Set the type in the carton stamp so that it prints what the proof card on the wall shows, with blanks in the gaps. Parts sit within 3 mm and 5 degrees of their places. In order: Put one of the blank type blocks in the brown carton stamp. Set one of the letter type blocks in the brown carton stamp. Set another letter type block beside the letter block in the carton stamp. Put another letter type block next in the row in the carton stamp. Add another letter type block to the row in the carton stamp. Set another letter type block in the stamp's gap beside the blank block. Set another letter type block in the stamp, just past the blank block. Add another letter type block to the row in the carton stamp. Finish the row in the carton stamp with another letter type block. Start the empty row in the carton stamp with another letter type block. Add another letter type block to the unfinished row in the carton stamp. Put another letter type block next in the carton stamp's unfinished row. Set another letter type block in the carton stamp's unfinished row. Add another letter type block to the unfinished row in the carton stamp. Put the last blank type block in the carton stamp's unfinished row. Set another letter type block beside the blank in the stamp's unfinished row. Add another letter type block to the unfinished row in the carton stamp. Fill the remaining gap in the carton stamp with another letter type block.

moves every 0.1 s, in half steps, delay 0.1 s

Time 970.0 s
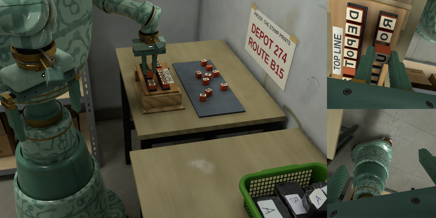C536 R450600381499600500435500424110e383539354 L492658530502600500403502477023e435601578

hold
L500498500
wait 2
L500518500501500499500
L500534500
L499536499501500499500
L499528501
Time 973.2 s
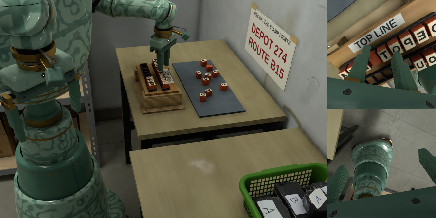C536 R450600381499600500435500424110e383539354 L506659546502600500456501410034e436606572

L577500587500388500500e554516490
L577500587500388500500e562512493
L576500586500388500500e568508493
L577500584501386501500e575504494
L577508584501386501500e580502491
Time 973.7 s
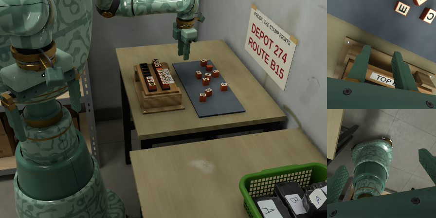C536 R450600381499600500435500424110e383539354 L526660569501600499554499416034e451609570

L577530584503388500500
L574548584503388500500
L567556578503388500500
L555550564503396500500
L541540544506414500500
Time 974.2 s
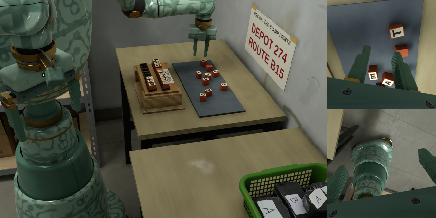C536 R450600381499600500435500424110e383539354 L545670589500600498600501501034e474608566

L525526529506440500500
L510512515504472498500
hold
L501500501501500499500
L500500500
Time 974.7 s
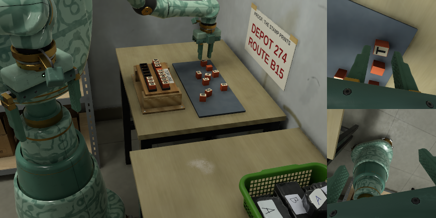C536 R450600381499600500435500424110e383539354 L549674594500600500593500537034e484604564

L500506500
L499522499501500501500
L497532497501498501500
L499526499
L500514500500500500466
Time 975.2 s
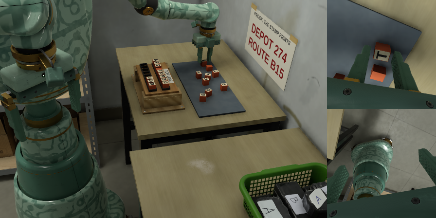C536 R450600381499600500435500424110e383539354 L549679594499600500593501538034e486604563

hold
hold
hold
L499492501
L500470500
L496444496499508499500
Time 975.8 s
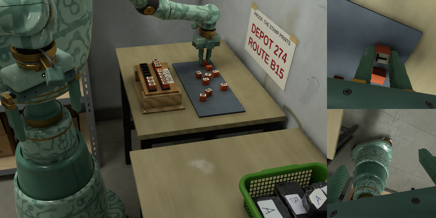C536 R450600381499600500435500424110e383539354 L549680594499600500593501538023e487604563

L487426488499528499500
L472420474500556500500
L455420454500586500500
L438432438499606501500
L425456428499614501500
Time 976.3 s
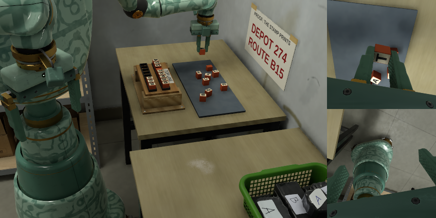C536 R450600381499600500435499424110e383539354 L544662588501600501600499502023e474609565

L422478423499614501500
L420492421497614503500
L420498421497614503500
L420502421499616501500
L422500420497616500500e425496498
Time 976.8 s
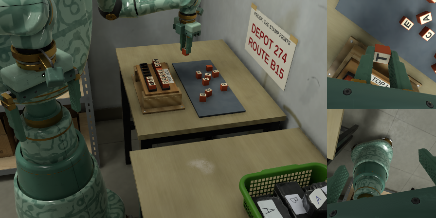C536 R450600381499600500435499424110e383539354 L524656569501600501554500416023e451611568

L422500420499614501500e431494495
L422500420500614500500e432488499
L420500421500614500500e436482503
L423502424500616500500e445480506
L430506431500614500500e458476512
